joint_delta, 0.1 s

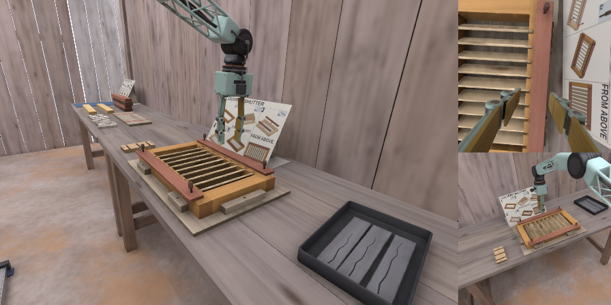R joints -6 66 48 2 68 -80, 1073 123 135, -3 3 -100, 100 -8 -4, 64. Torso joints 195. Camera 526 -575 388, 58 74 -34, 79 -61 3

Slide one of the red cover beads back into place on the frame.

R491507498482479474500
